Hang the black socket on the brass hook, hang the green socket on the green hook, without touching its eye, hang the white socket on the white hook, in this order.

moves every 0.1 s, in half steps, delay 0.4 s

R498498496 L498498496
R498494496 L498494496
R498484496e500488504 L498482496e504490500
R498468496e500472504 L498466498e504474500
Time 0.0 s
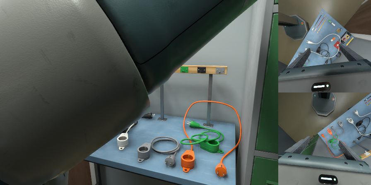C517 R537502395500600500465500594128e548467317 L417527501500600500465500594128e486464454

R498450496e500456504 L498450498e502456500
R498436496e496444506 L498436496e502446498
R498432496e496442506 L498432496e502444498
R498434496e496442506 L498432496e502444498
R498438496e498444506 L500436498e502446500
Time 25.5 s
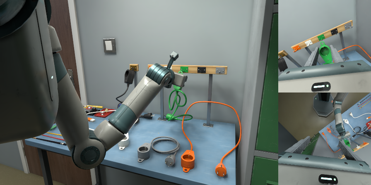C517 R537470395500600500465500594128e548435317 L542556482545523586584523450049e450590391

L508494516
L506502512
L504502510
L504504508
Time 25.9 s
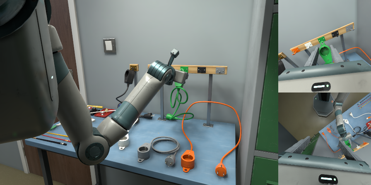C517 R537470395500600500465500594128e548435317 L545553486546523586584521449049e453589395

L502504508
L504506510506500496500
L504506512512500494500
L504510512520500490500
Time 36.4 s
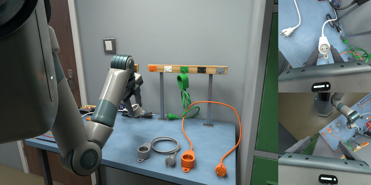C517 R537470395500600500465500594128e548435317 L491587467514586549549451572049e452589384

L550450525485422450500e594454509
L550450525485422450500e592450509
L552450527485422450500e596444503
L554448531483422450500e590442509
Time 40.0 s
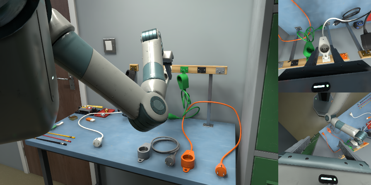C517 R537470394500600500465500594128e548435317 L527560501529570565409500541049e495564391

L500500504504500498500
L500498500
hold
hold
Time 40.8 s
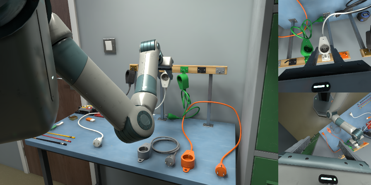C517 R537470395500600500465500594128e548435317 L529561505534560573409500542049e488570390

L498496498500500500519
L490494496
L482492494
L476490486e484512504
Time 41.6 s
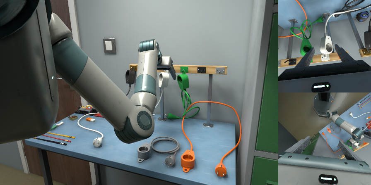C517 R537470395500600500465500594128e548435317 L527560505534560572409500542090e488571390

L451442411e472520496
L455438415e486510496
L461442422e494504502
L471452440e502500504
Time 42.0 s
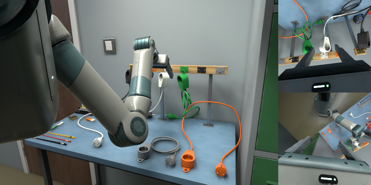C517 R537470395500600500465500594128e548435317 L522555496533560573409500542090e482575390

L479466458e506496504
L488478476e508496502
hold
hold
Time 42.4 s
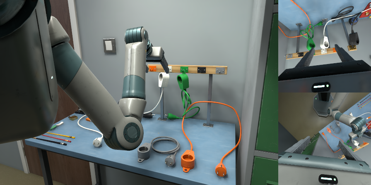C517 R537470394500600500465500594128e548435317 L515546483534560573409500542090e479576389

hold
hold
hold
hold
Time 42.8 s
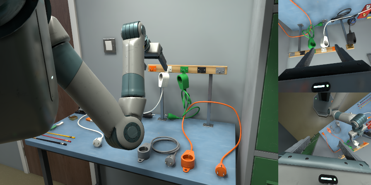C517 R537470395500600500465500594128e548435317 L514544481533560573409500542090e480576390

hold
hold
hold
hold
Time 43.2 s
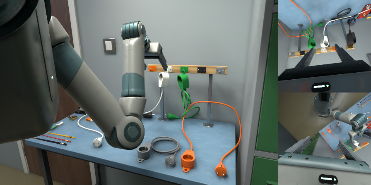C517 R537470395500600500465500594128e548435317 L514544481533560573409500542090e480576390

hold
hold
hold
hold
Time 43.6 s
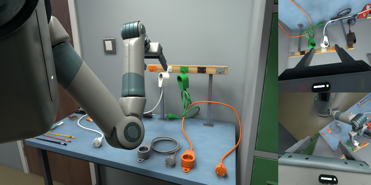C517 R537470395500600500465500594128e548435317 L514544481533560573409500542090e480576390

done
